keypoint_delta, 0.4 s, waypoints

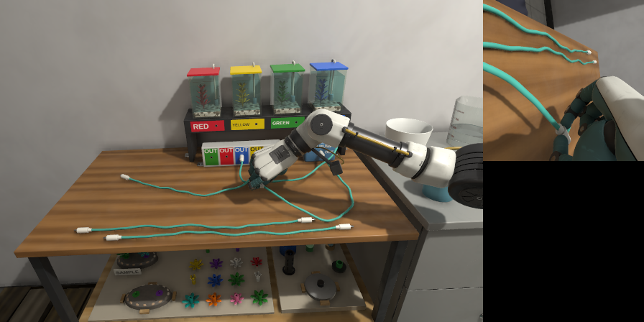R 26 426 644, -39 83 39, -77 -7 -63, 3, tips 18 33 107, 19 56 109, 6 45 63, -10 43 56, -22 42 51. Base. Camera 466, -2 48 88, 100 4 0

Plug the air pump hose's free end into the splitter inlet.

R512504550516496515518494530t499508494i503487492m500500500r500500500l500500500 B500500500
